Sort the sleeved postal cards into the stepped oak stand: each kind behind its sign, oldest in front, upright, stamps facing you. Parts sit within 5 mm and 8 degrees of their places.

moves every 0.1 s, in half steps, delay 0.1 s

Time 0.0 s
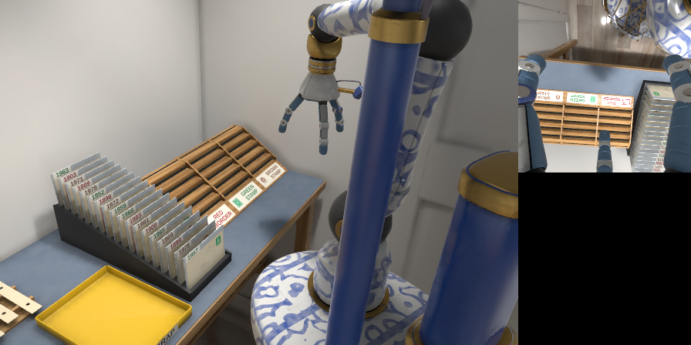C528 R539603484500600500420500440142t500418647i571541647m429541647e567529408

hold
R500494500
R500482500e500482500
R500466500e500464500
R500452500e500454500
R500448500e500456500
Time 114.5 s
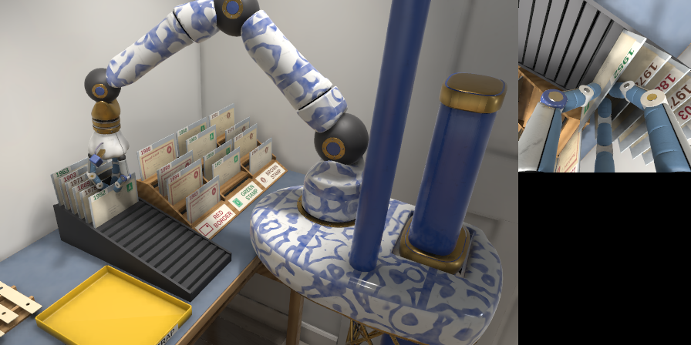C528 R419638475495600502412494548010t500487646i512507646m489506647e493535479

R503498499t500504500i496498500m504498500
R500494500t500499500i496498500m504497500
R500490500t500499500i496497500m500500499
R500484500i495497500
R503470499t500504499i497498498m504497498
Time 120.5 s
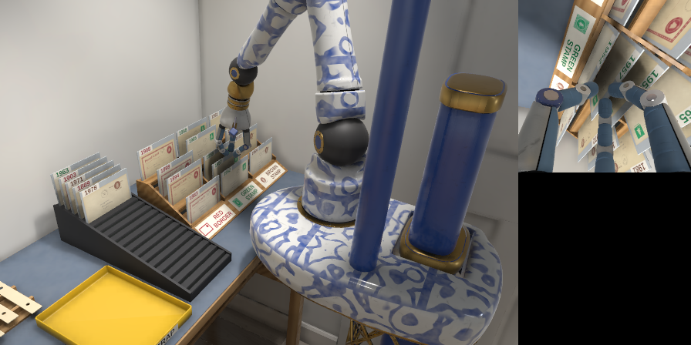C528 R485637532486598514415481550016t500482646i513507646m487508646e536517488

R426442442494498498500
R421456436494498498500i501501500m499500500
R416468434
R414476434497498497500
R412482433494500498500
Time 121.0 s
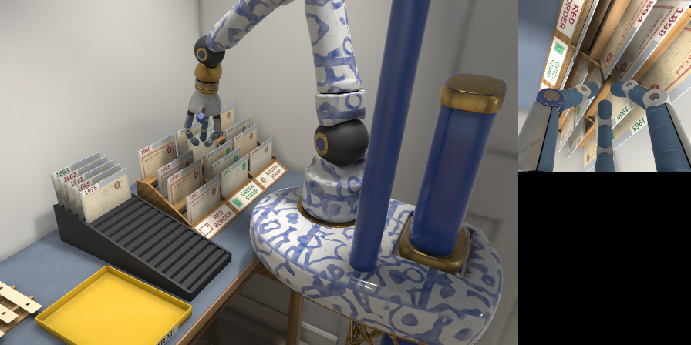C528 R466625516489599511414485549018t500483646i514509646m486509646e532514479

R412484433494500498500
R410486432496498499500e452518514
R411488435496498499500
R408488438496498499500
R408490438496498499500
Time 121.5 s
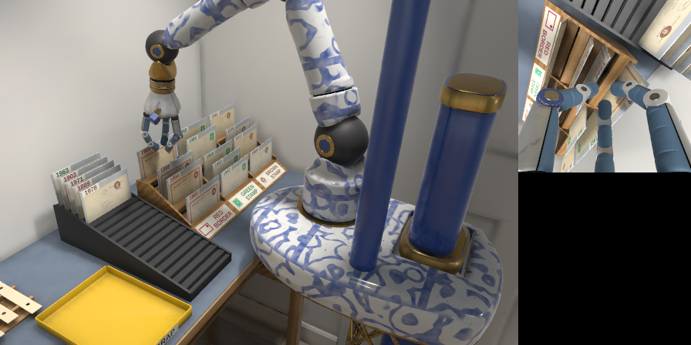C528 R443621499492599507413489549018t500483646i515509646m485509646e520519482

R405494439496498499500
R407502441496498499500
R410520445496498499500
R418538450
R441548465497500501500
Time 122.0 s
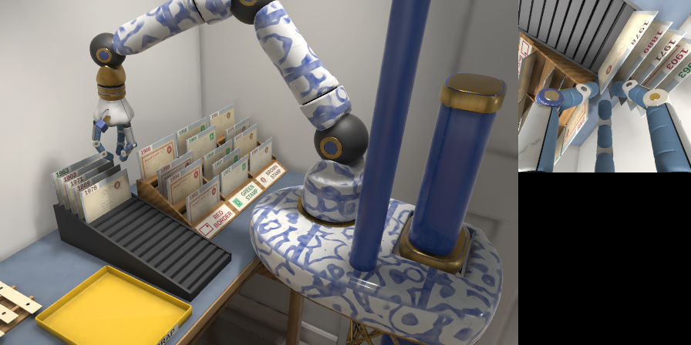C528 R419622483495600503412494548018t500483646i515509646m485509646e501530482

R467548479497500501500
R486532493
hold
hold
hold
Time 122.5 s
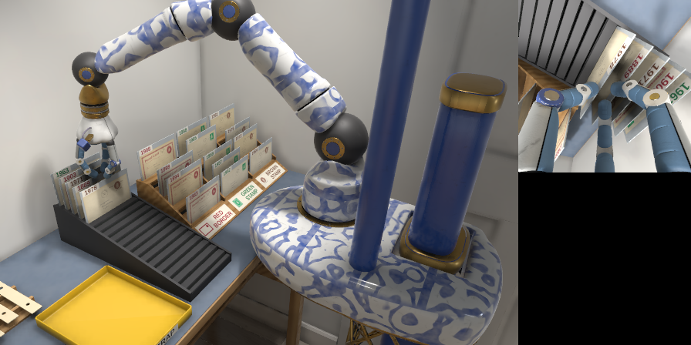C528 R412631479495600502412494548018t500483646i515509646m485509646e491538481

hold
R503514499
R505526498t500502500i499499500m501499500
R507528498t500502499i497498498m503498498
R508522496t500501500i499499500m501499500
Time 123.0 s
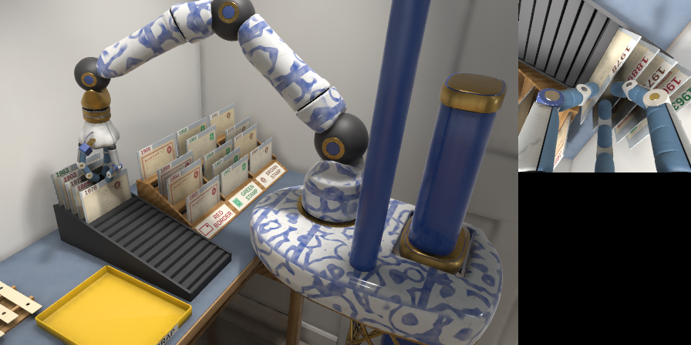C528 R413634478494600502412494548017t500484646i514508646m486508646e491538481

R508516496t500504501i497498501m503498501
R506512496t500503501i498499501
R505508498t500504500i496498500m504498500
R505502498t500505500i495497500m505497500
Rt500505500m505497500
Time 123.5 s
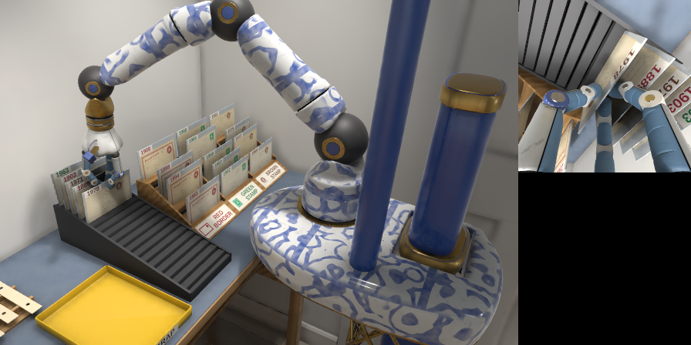C528 R414638478494600502412494548008t500488647i510506647m490506647e491538481

R500494500t500503500i495497500m505497500
R500490500t500499499i495497499m500499499
R500484500t500505498i495496497m505496497
R502468501t500509495i493495494m508495494
R503450499t500512494i491494493m512493493e516486502
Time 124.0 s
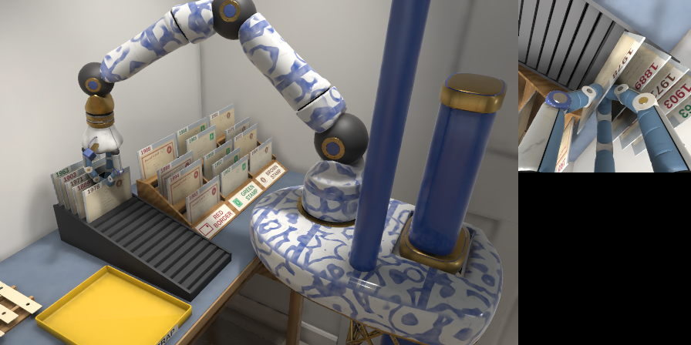C528 R414635477494600502412494548002t500490647i506504647m492504647e491537481

R504424500m511493493
R506402502499500497500t500510495
R510392508t500509496m509493494
R519392518501500496500
R529402537
